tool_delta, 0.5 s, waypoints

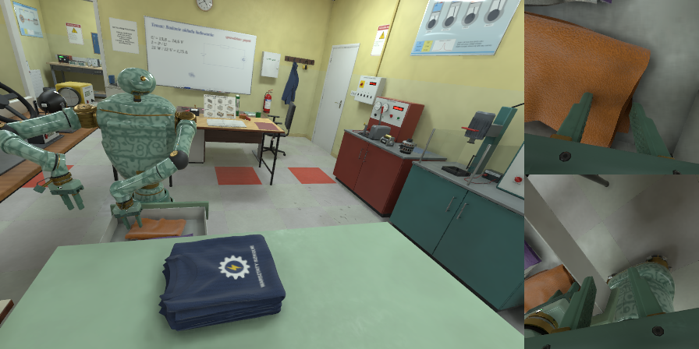R -734 648 863, 22 98 0, -97 22 10, 40. L -538 788 946, 19 98 5, -97 20 -15, 46. Base. Camera 1459, 5 41 91, 99 -13 0

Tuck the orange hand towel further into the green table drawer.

L500502509499499500503
